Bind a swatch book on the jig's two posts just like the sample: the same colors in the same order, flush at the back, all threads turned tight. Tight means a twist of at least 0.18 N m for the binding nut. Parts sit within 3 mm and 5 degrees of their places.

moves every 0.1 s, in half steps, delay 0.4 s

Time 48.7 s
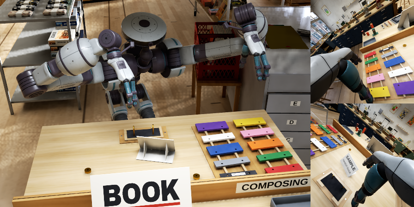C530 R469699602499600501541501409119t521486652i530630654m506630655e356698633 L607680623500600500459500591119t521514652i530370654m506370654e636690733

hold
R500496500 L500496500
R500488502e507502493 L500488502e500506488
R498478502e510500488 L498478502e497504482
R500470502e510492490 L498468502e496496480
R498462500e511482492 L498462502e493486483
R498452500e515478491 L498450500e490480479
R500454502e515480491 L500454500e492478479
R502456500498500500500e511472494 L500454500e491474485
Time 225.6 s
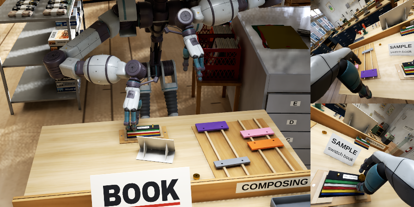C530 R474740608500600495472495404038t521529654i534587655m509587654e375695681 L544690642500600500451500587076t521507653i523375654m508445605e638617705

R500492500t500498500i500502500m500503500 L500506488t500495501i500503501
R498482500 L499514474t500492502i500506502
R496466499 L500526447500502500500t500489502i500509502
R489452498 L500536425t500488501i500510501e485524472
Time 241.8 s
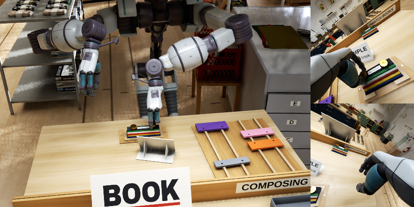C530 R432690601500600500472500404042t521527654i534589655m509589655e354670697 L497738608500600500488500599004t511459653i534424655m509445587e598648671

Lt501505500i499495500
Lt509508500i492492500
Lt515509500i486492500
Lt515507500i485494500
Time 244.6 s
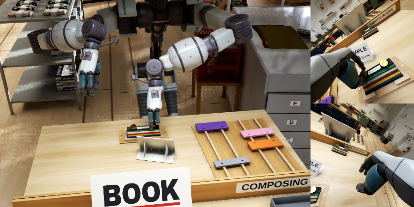C530 R432690601500600500472500404042t521527654i534589655m509589655e354670697 L497738608500600500488500599013t515464653i530418654m509445587e598648671

Li503515496
Lt497484496i505516496
Lt497483496i505516495
Lt497482496i505517495
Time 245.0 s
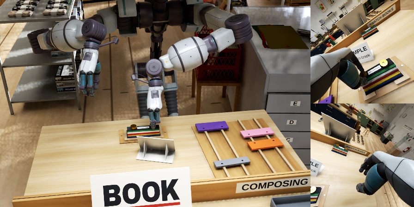C530 R432690601500600500472500404042t521527654i534589655m509589655e354670697 L497738608500600500488500599009t522463653i524421654m509445587e598648671

Lt498481496i504517495
Lt499480497i503518495
Lt501480497i501518495
hold
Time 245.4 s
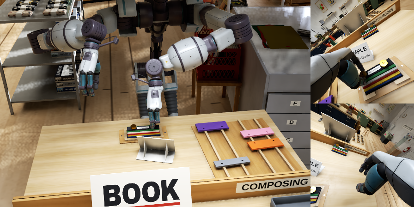C530 R432690601500600500472500404042t521527654i534589655m509589655e354670697 L497738608500600500488500599008t517462653i528422655m509445587e598648671

Lt497498500i503502500
Lt495501500i504499500
Lt497503500i503498500
Lt502506500i498494500
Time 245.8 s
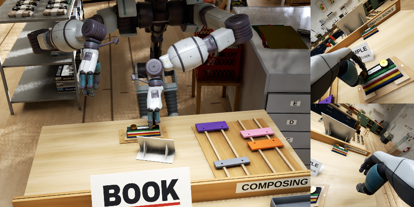C530 R432690601500600500472500404042t521527654i534589655m509589655e354670697 L497738608500600500488500599001t509457653i536426655m509445587e598648671

Lt510509500i490491500
Lt516509500i485492500
Lt515505500i486496500
Lt509498499i492503499
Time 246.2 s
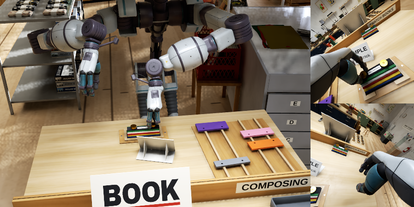C530 R432690601500600500472500404042t521527654i534589655m509589655e354670697 L497738608500600500488500599000t503456653i541427655m509445587e598648671

Lt505489498i498511498
Lt502484496i501516496
Lt499484496i502516496
Li503516496
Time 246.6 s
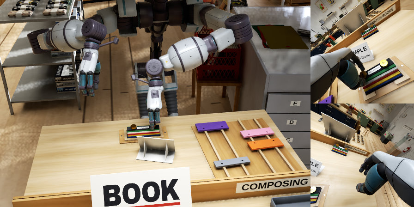C530 R432690601500600500472500404042t521527654i534589655m509589655e354670697 L497738608500600500488500599014t518465653i527417655m509445587e598648671

Lt498484496i504516495
Lt498483496i505516495
Lt497482496i505516495
Lt498481496i505517495
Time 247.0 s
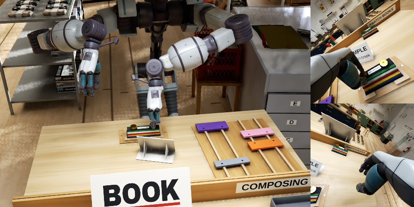C530 R432690601500600500472500404042t521527654i534589655m509589655e354670697 L497738608500600500488500599009t521463653i523421654m509445587e598648671

Lt499480497i504518495
Lt501480497i502518495
Lt502481497i499518495
Lt496497500i502503500
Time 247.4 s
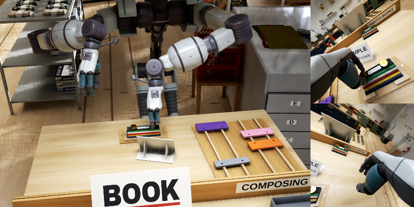C530 R432690601500600500472500404042t521527654i534589655m509589655e354670697 L497738608500600500488500599008t516462653i529422655m509445587e598648671

Lt495500500i503500500
Lt496502500i504498500
L500502500t500504500i500496500
Lt508508500i494492500
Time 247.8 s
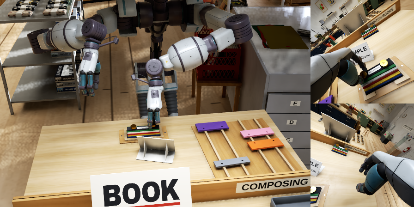C530 R432690601500600500472500404042t521527654i534589655m509589655e354670697 L497738608500600500488500599000t508456653i538427655m509445587e598648671

Lt515509500i487491500
Lt516508500i485493500
Lt511502499i489500499
Lt506493498i495508498
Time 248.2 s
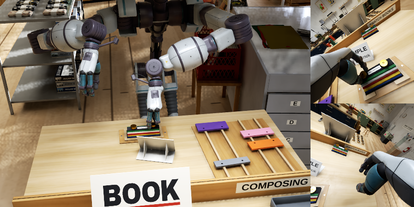C530 R432690601500600500472500404042t521527654i534589655m509589655e354670697 L497738608500600500488500599002t503457653i541426655m509445587e598648671

Lt503485497i500515497
Lt503483497i502516497
Lt499484496i503516496
Lt498484496
